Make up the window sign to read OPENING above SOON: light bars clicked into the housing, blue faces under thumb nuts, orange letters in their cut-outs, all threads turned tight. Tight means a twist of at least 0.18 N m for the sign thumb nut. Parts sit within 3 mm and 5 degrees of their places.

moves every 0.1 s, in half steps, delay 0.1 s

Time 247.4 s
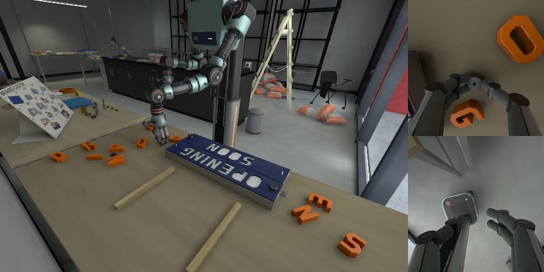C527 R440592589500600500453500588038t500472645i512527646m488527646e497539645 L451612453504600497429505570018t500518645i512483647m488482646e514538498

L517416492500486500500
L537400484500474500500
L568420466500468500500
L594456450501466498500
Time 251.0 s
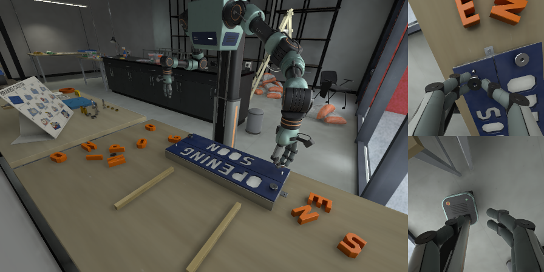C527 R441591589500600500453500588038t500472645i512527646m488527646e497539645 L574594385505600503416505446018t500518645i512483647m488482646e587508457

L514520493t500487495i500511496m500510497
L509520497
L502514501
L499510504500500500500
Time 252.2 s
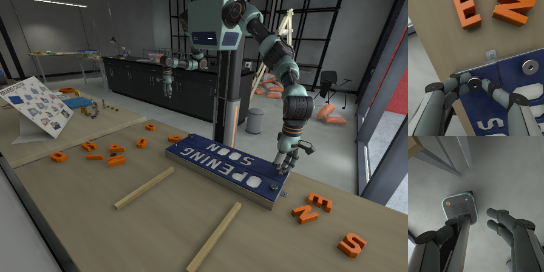C527 R440592589500600500453500588038t500472645i512527646m488527646e497539645 L576600384505600502416505446018t500518645i512484646m488482646e581512455

L501502510
hold
L497498505
L495496504
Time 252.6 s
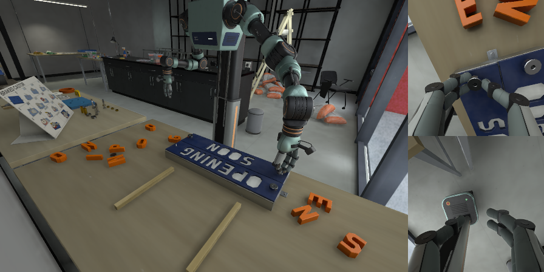C527 R441591588500600500453500588038t500472645i512527646m488527646e497539645 L576600384505600503416505446018t500518645i512484646m488482646e582512456

L493496503
L494496501
L496496499
L498496499
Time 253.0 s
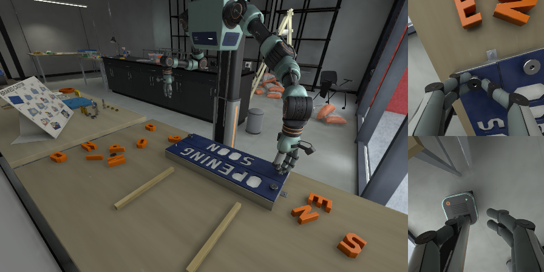C527 R441591589500600500453500588038t500472645i512527646m488527646e497539645 L576600384505600503416506446018t500517645i512484646m488482647e581512456

L499496497
L501498498
L503498499
L503496502
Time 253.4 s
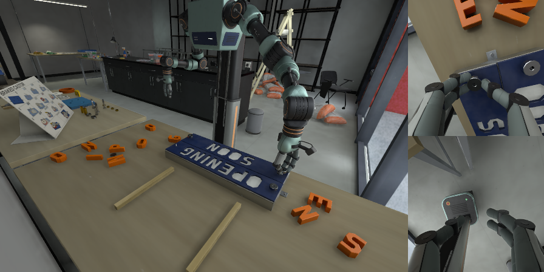C527 R441591589500600500453500588038t500472645i512527646m488527646e497539645 L577600383505600503416506446018t500517645i512483646m488482647e580512455

L504496505
L503496507
L502496508
L500498507
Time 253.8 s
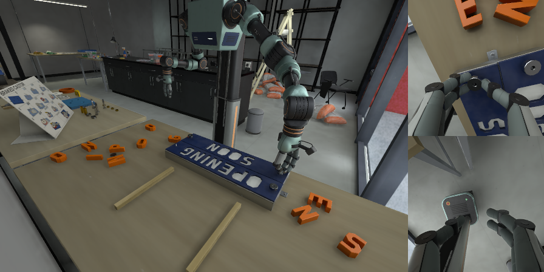C527 R441591589500600500453500588038t500472645i512527646m488527646e497539645 L577600384504600503416505446018t500517645i512484646m488482647e581512456

L499502504
L498506503
L497504501
L499500502
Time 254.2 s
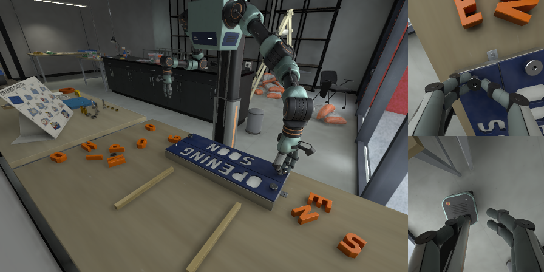C527 R441591589500600500453500588038t500472645i512527646m488527646e497539645 L577602384505600503416505446018t500517645i512483647m488482647e580512455

Lt500490496i500509496
hold
Lt500492497i500507497m500508497
L503494507t500497499i500503499m500503499
L506492509t500501500i500499500m500499500
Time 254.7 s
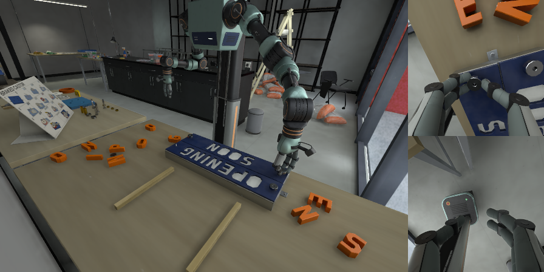C527 R441591589500600500453500588038t500472645i512527646m488527646e497539645 L577601384504600503416505446018t500517645i512483646m488482647e580512455

L509490508t500502500i500498500m500498500
L509490511501500498500t500502499i500496500m500496500
L509492518t500502499i500495500m500495500
L509494526t500503499i500493500m500494500
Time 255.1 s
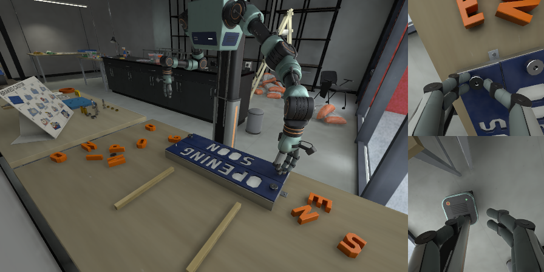C527 R441591589500600500453500588038t500472645i512527646m488527646e497539645 L577601385505600503416505446025t500523646i512481646m488480647e583512456

L516496537t500502499i500495500m500496500
L525498546
L539498531
L550498505t500494499
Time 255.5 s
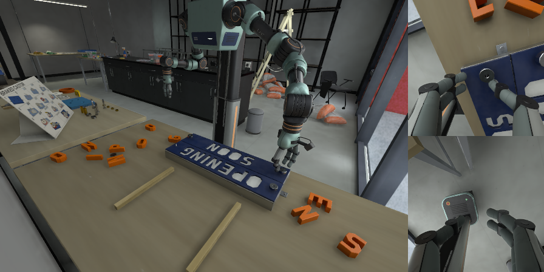C527 R440591589500600500453500588038t500472645i512527646m488527646e497539645 L579600391505600503416506446040t500532646i512475646m488475647e593507460

L540496469t500493499
L523496443
L489502452
L462502470t500502501
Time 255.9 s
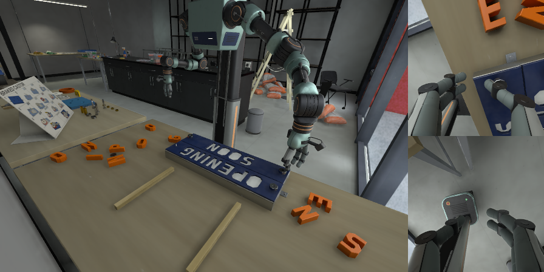C527 R441591589500600500453500588038t500472645i512527646m488527646e497539645 L587600386504600503416506446032t500523644i512475646m488475647e584510456

L455498499t500504502
L457496532t500506502
L482500555t500504502
L512500561
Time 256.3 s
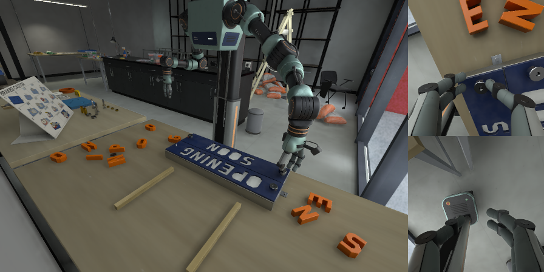C527 R440591588500600500453500588038t500472645i512527646m488527646e497539645 L579600385505600503416506446036t500528646i512475646m488475647e585511457

L537498539
L549500509t500495499
L541498472t500495498
L524498446t500497499
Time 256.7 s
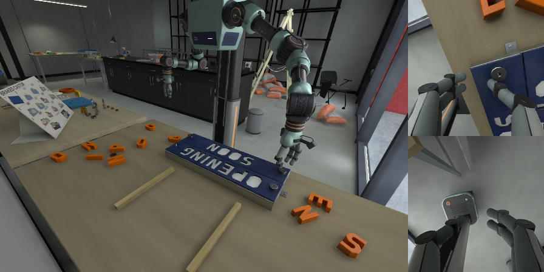C527 R441591590500600499453500588038t500472645i512527646m488527646e497539645 L585600393505600503416506447035t500527646i512475646m488475647e592507459

L493500450
L465500467500500500500
L454496493t500504501
L456496526t500505501
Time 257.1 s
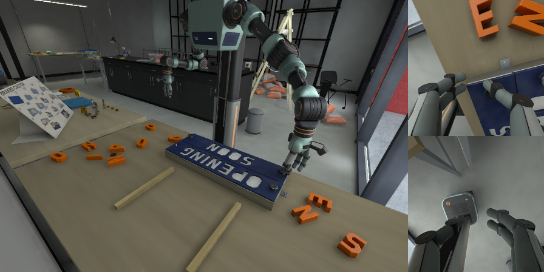C527 R441591588500600500453500588038t500472645i512527646m488527646e497539645 L585601383505600504416506446030t500522644i512475646m488475647e582510455

L479498553t500504500
L508500560
L533498544
L547500512t500494499
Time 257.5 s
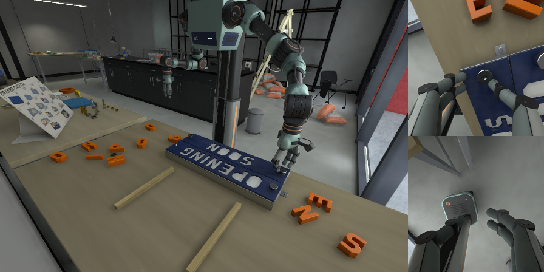C527 R440592589500600500453500588038t500472645i512527646m488527646e497539645 L579600390505600503416506447040t500532646i512475646m488475647e591508459

L542498477t500494499
L526498450t500496500
L499500451
L470502466t500502501
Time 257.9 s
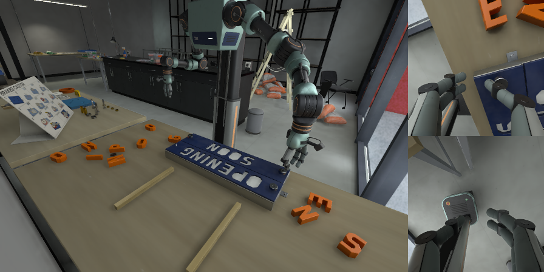C527 R441591589500600500453500588038t500472645i512527646m488527646e497539645 L587600388505600503416506447032t500523644i512475646m488475647e589509458

L457498485t500504501
L454496518t500506502
L467492543t500506502
L488482547
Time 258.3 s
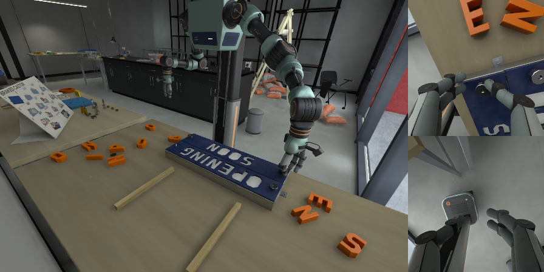C527 R441591588500600500453500588038t500472645i512527646m488527646e497539645 L580601383504600503416505446035t500526646i512475646m488475647e583511456

L501474524
L497484486t500498499
L489500466t500498499
L487518477
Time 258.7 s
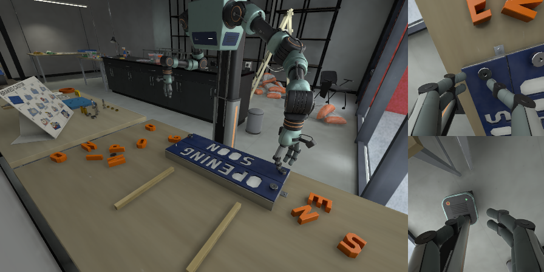C527 R441591589500600500453500588038t500472645i512527646m488527646e497539645 L578597387504600503416505446036t500528646i512475646m488475647e585510457

L494522494
L498512503
hold
hold
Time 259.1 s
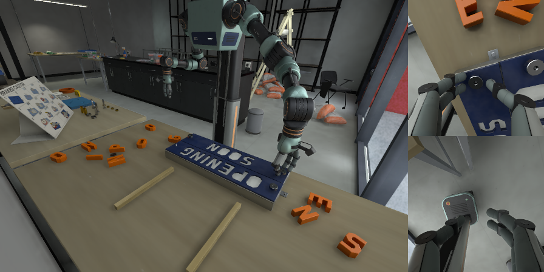C527 R440591589500600500453500588038t500472645i512527646m488527646e497539645 L577601384505600504416506446035t500527646i512475646m488475647e581512456

L503496502
Lt500495500i500505500m500505500
L500500500500502500500
L499502502500504500500t500495500m500505500
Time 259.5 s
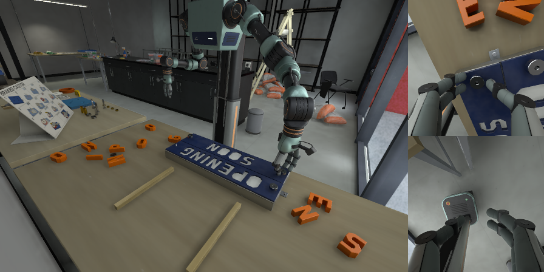C527 R441591589500600500453500588038t500472645i512527646m488527646e497539645 L577601384505600503416506446034t500526646i512476646m488475647e581512456

Lt500495500i500505500m500505500
L502498504500502500500t500495500i500505500m500505500
L502498504t500500499m500505500
L502500504t500501499i500505500m500505500
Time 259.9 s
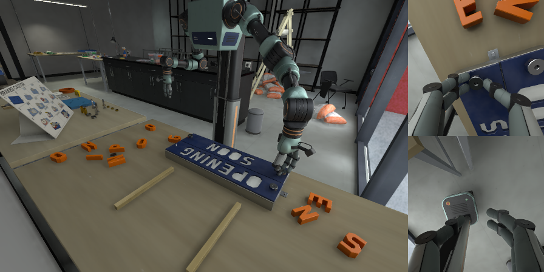C527 R441591589500600500453500588038t500472645i512527646m488527646e497539645 L577602384505600503414506448022t500521646i512482646m488482647e580512455

L502500504500502500500i500505500m500506499
L501500503500506500500i500505500m500500499
L499498502500512500500t500496499i500502499m500503499
L499498502500524500500t500483494i500510495m500512495
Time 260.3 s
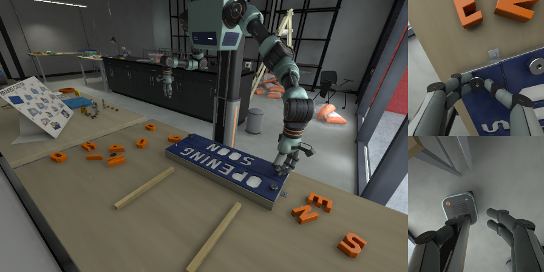C527 R441591589500600500453500588038t500472645i512527646m488527646e497539645 L577602384505600504414506450021t500523645i512486647m488485647e580513455

L499498502500536500500t500472488i500519491m500521491
L501498503500546500500t500476489i500517492m500518492
L501496503498558499500t500478490
L501496503497568501500t500478490i500518492m500519492
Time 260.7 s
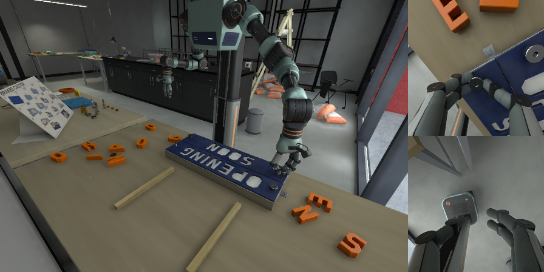C527 R441591589500600500453500588038t500472645i512527646m488527646e497539645 L577602384505600503404506473017t500520645i512486646m488486646e581513456

L501496503499580502500
L501496503500586500500
L501496503500592500500
L499496504500590500500
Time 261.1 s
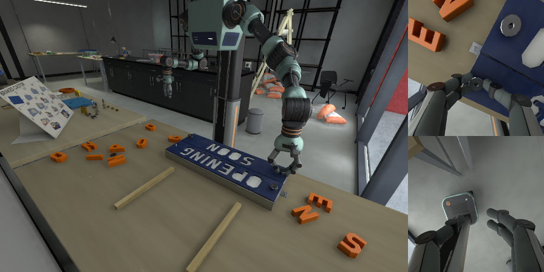C527 R441591589500600500453500588038t500472645i512527646m488527646e497539645 L577602384506600499405506531017t500520645i512486646m488486646e584512458

L499496504500590500500
L502496504500590500500
L502496504500590500500
L502496504500592500500t500476489i500519491m500520491
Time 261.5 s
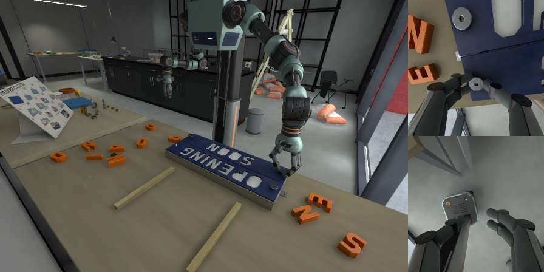C527 R441591589500600500453500588038t500472645i512527646m488527646e497539645 L577602384503600496444506583017t500520645i512486646m488486646e587511459

L502496504500590500500t500473487i500521490m500522490
L502496504500590500500t500471484i500524488m500525488
L502496504500590500500t500470484
L502496504500592500500
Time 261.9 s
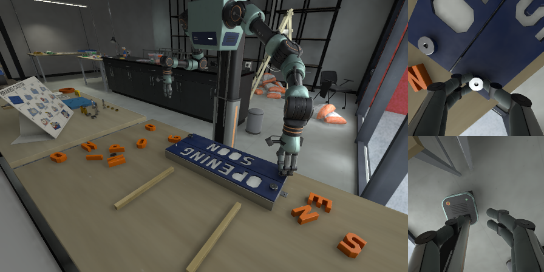C527 R441591589500600500453500588038t500472645i512527646m488527646e497539645 L577602384499600494517506598016t500519644i512486646m488486646e589510459

L502496504500592500500i500525488
L502496504500592500500
L502496504500592500500
L501496503500590500500
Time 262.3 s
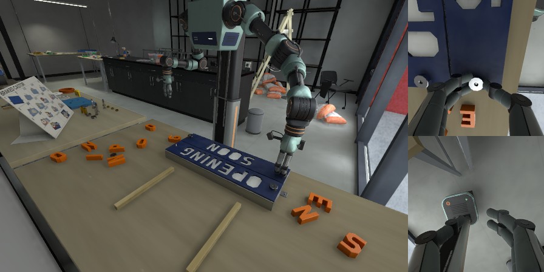C527 R441591589500600500453500588038t500472645i512527646m488527646e497539645 L577602384496600496570506571016t500519644i512486646m488486646e588510459

L501496503500590500500
L501496503500592500500
L501496503500592500500
L501496503498584499500
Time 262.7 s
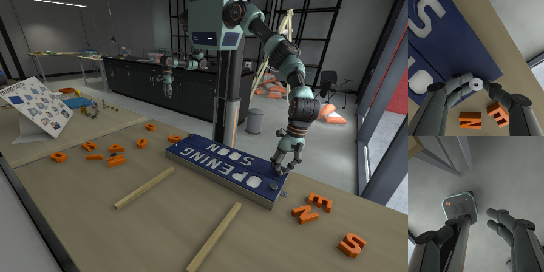C527 R441591589500600500453500588038t500472645i512527646m488527646e497539645 L577602384494600500600506504016t500519644i512486646m488486646e584511457

L501496503498560499500
L501496503500540500500
L501496503500532500500
L501496503500530500500
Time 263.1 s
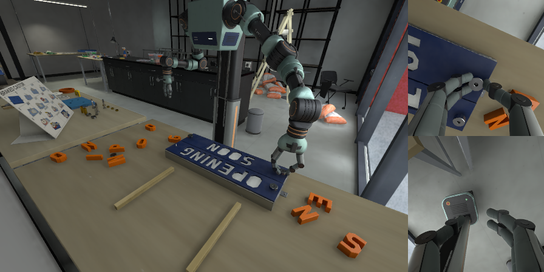C527 R441591589500600500453500588038t500472645i512527646m488527646e497539645 L577602384494600502594506466016t500519644i512486646m488486646e583511456

L501496503500532500500
L501496503498532499500
L501496503500496500500
hold
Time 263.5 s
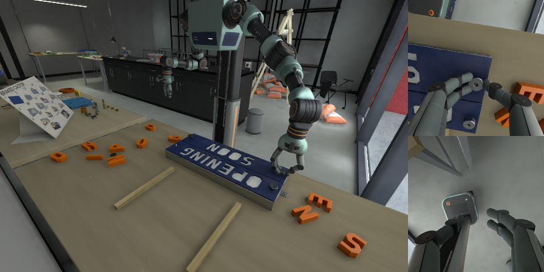C527 R441591589500600500453500588038t500472645i512527646m488527646e497539645 L577602384495600503584506446016t500519644i512486646m488486646e582512456

hold
hold
hold
L501496503500532500500
L501496503500562500500
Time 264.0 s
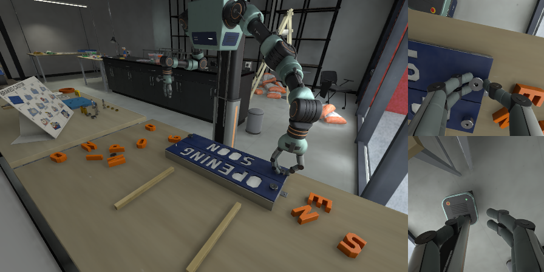C527 R441591589500600500453500588038t500472645i512527646m488527646e497539645 L577602384495600503586506449016t500519644i512487646m488486646e581512455

L499496502500570500500t500474488i500523489m500523490
L499496502500562500500t500471485i500525487m500525488
L499498504500538500500
Li500527486m500523489
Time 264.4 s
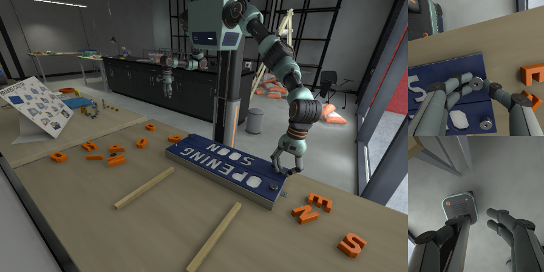C527 R441591589500600500453500588038t500472645i512527646m488527646e497539645 L577602384496600505557507418016t500519644i512486646m488488646e578512454

Lm500521490
hold
L504496505500504500500
L504496505500524500500
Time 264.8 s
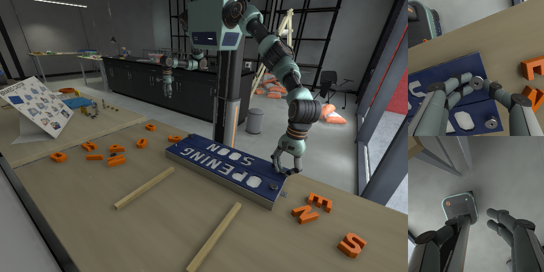C527 R441591589500600500453500588038t500472645i512527646m488527646e497539645 L577602384496600506552507415015t500519644i512485646m488489646e578512454

L504498505498544499500
L504498505498550499500
L506496506500546500500i500529485m500518491
L508496506500528500500
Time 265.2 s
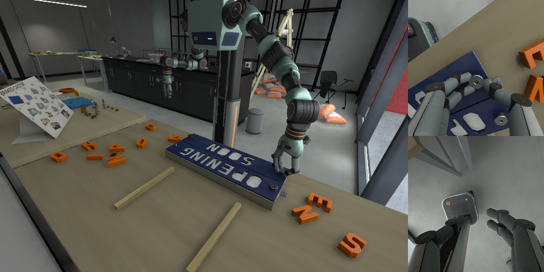C527 R440591589500600500453500588038t500472645i512527646m488527646e497539645 L576602384498600506528506404014t500519644i512484647m488492645e578512454

Li500530484m500513493
hold
Lm500511494
Lt500478490i500524489m500508496
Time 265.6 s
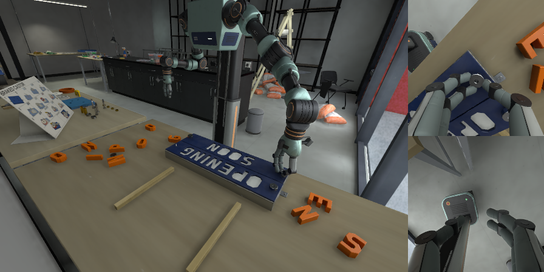C527 R440591589500600500453500588038t500472645i512527646m488527646e497539645 L576602384498600506516506402013t500519644i512484647m488494644e577512454

L505496503t500492497i500509497m500503498
L501496503497500498500t500501500i500499500m500499500
L501496503494500498500t500502500i500498500m500498500
L502494504t500503500i500498500m500497500
L503484502496498499500t500504500i500497500m500496500
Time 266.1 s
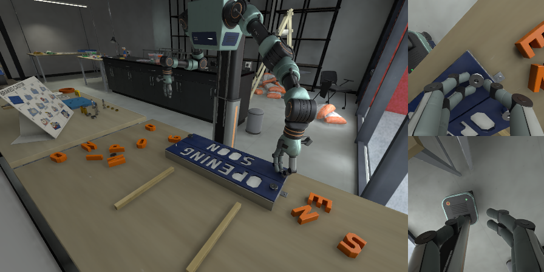C527 R441591589500600500453500588038t500472645i512527646m488527646e497539645 L576602384499600504516504401018t500521644i512481647m488492645e579512455

L502472504496498499500t500511501i500491500m500481501
L502458504496500499500t500508501i500493500m500478501
L499452504496500499500t500503500m500484501
L499460504t500499500m500494500
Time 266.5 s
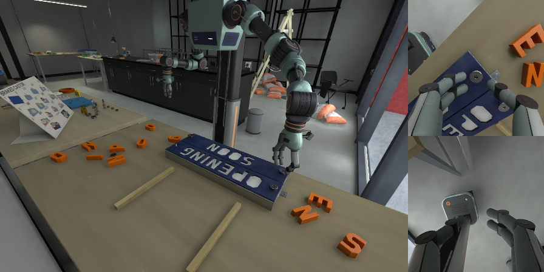C527 R441591589500600500453500588038t500472645i512527646m488527646e497539645 L576596384500600500516500401039t500530645i512474647m488474646e587509457

L498472503m500500501
L498486503
hold
Lm500501500
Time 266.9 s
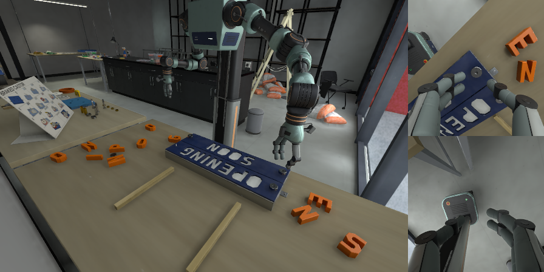C527 R441591589500600500453500588038t500472645i512527646m488527646e497539645 L576591384500600500517500401039t500528645i512473647m488472647e592504457

hold
B501500499
B508504492
B520511479
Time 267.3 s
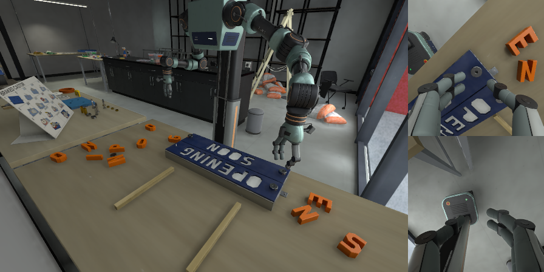C527 R441591589500600500453500588038t500472645i512527646m488527646e497539645 L575591384500600500516500401039t500528645i512473647m488472647e592504457

B534518466
B544522456
B550525450
B550525449
